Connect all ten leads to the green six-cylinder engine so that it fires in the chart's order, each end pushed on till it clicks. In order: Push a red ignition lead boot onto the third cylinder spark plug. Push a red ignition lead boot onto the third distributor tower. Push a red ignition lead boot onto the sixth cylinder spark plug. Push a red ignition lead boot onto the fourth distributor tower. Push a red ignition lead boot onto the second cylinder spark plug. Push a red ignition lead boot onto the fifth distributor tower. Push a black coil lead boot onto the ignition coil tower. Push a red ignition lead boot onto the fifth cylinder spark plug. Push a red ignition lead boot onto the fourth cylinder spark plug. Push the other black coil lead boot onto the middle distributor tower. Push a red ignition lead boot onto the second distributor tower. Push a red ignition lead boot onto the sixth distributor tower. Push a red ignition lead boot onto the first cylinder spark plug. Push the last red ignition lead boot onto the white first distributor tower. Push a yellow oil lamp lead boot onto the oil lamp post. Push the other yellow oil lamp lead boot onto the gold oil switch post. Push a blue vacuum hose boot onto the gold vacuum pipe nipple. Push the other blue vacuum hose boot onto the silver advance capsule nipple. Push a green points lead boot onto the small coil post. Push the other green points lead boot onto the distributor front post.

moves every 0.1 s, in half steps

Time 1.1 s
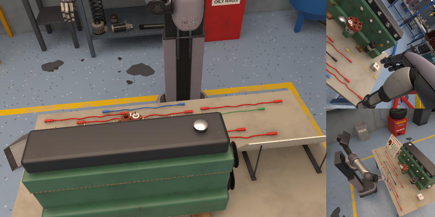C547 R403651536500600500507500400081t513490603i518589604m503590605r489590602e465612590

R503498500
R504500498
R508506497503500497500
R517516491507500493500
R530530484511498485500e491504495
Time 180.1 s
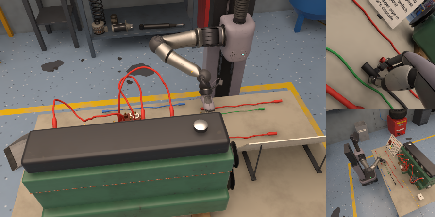C547 R551773498508600501509500400000t518534605i519557607m504529564r490566602e488714568

Rt501500499i499494499
Rt500497500i500495500
Rt500497499i500495499
Rt501499499i500495499
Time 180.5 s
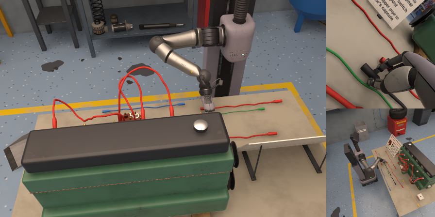C547 R551773498508600501509500400000t518530605i519555607m504529564r490566602e488714568

Rt501503499i499495499
Rt501509497i499495499
Rt501512497
Rt501512497i500494499
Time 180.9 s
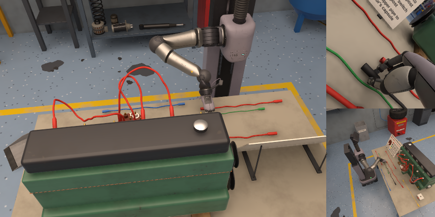C547 R551773498508600501509500400000t518532604i518555607m504529564r490566602e488714568

Rt501510498
Rt501510498
Rt501511497
Rt501512496i499493498
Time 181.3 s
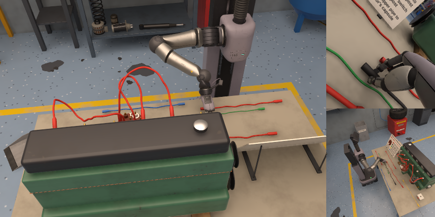C547 R551773498508600501509500400000t518533605i519556608m504529564r490566602e488714568

hold
Rt501509496
hold
hold
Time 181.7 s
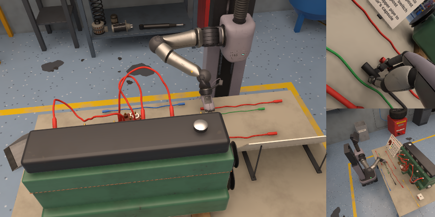C547 R551773498508600501509500400000t518534604i518556607m504529564r490566602e488714568

hold
R501500501500500497500
R500496500502500483500
R497492500504500469500
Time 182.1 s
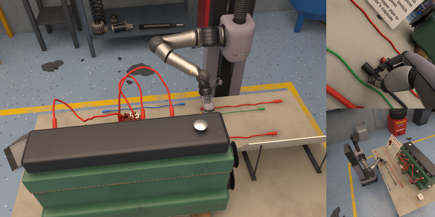C547 R551773498510600501509500400000t518534604i518557607m504529564r490566602e488715569

R496488499504500457500
R494486497503500452500
R494486497503500449500
R494486497505500447500
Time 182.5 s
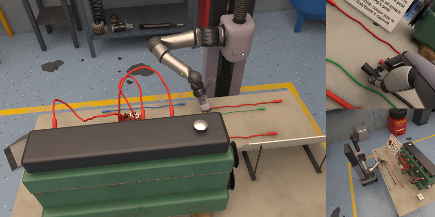C547 R551771498536593504509501400000t518534604i518557607m504529564r490566602e486720577

R493488499506500446500
R494488500506500446500
R494488500505502447500
R496488499503502446500
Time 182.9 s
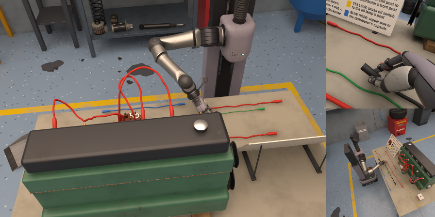C547 R551769498561579507510501400000t518534604i518557607m504529564r490566602e485725583

R497488497503502446500
R497488497505502447500
R497490497505502447500
R496490499505500447500
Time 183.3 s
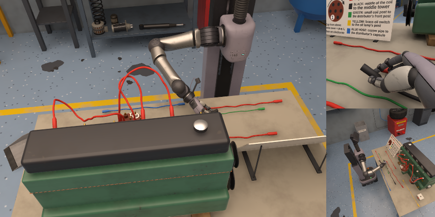C547 R551767498580559508509500400000t518534604i518557607m504529564r490566602e485729586

R497490500506500446500
R500490500505500450500
R501492499504500463500t498499500
Rt496497502
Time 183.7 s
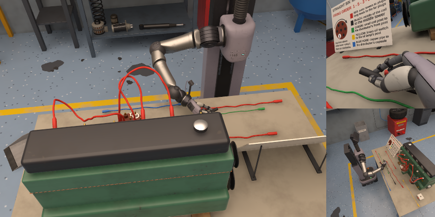C547 R551765498592537509509501400000t518534604i518554607m504529564r490566602e487735587

Rt494496502
R501498501500500497500
Rt499503499i500495499
Rt502506498
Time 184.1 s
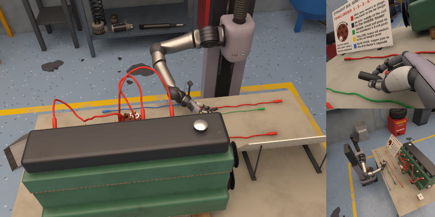C547 R551765498593535509509500400000t513529606i518551606m504529564r490566602e487736587

hold
Rt506509497i499494499
Rt507511496i499491498
Rt506514495i499491497
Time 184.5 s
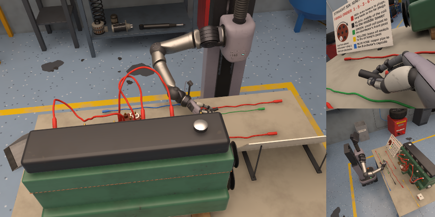C547 R551765498593535509509500400000t518531605i518553608m504529564r490566602e487736587

Rt504516493
Rt501519492
Rt501519491
hold
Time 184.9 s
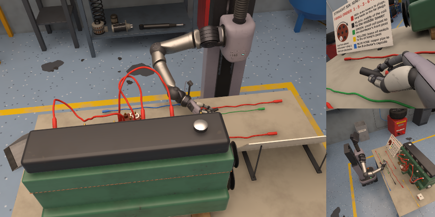C547 R551765498593535509509500400000t520536603i518557608m504529564r490566602e487736587

hold
hold
hold
hold
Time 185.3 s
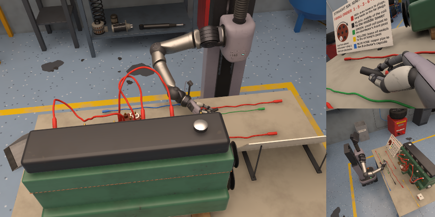C547 R551765498593535509509500400000t520537603i518558608m504529564r490566602e487736587

Rt495498502r499495500
Rt493498502r498493500
Rr499492498
Rt497505499r500492498
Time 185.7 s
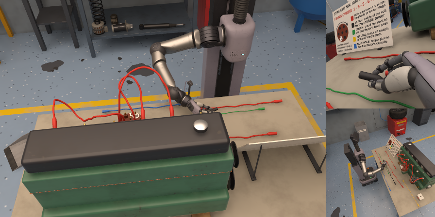C547 R551765498593535509509500400000t513529606i518551606m504529564r488559601e487736587

Rt502513497r501492498
Rt503518494r501492497
Rt503519493r501492497
Rt503517494r501493497
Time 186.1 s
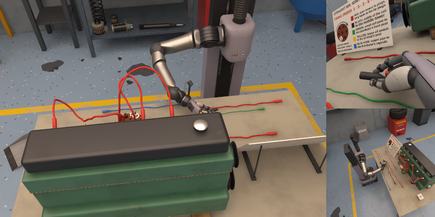C547 R551765498593535509509500400000t513533605i518555607m504529564r489549598e487736587

Rt503516493r501493497
hold
hold
hold
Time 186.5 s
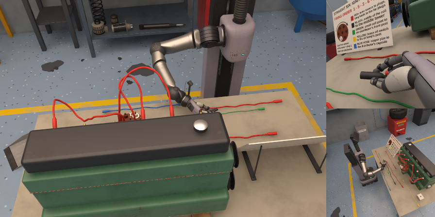C547 R551765498593535509509500400000t513535604i518556607m504529564r490544596e487736587

Rt507502500r501493496
Rt507503499
Rt507505498r500494496
Rt505510496r500494495
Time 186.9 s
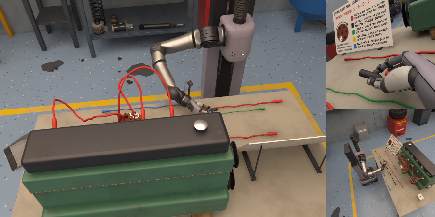C547 R551765498593535509509500400000t519531605i518553607m504529564r491537591e487736587

Rt503513495r501494495
Rt500515493r501494495
Rt499518492r501495495
hold
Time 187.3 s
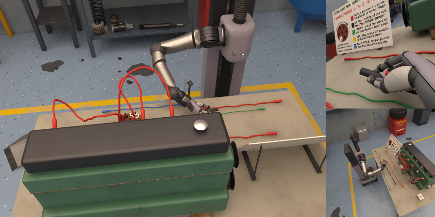C547 R551765498593535509509500400000t520533604i518555607m504529563r492532587e487736587

hold
hold
R490474499499500501500
R480446498497500503500
R469416499492500509500
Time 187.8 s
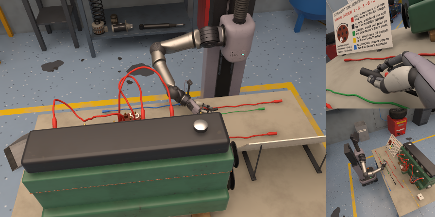C547 R549762498593536509509500400000t520534604i518555607m504529563r492532587e487735588

R464398497487500515500e498492520
R459384498480498519500
R459374498474498525500
R456368498472498528500
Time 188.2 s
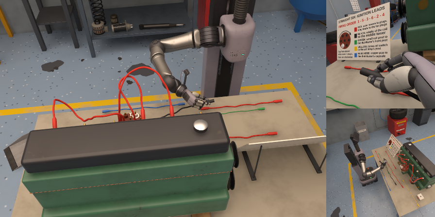C547 R543746497589545506510492401000t520534604i518555607m504529563r492532587e486734590

R457364499470498530500
R456364498470498530500
R457364499470498530500
R457368499470498530500
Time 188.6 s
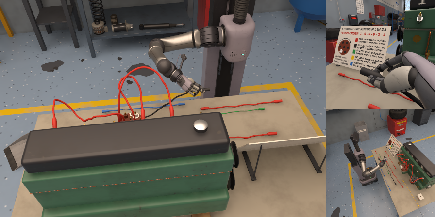C547 R536726497581559498514478403000t520534604i518555607m504529564r492532587e486731589

R459374500470498530500
R465392503469498531500
R472414507469498534500
R479442511469496534500
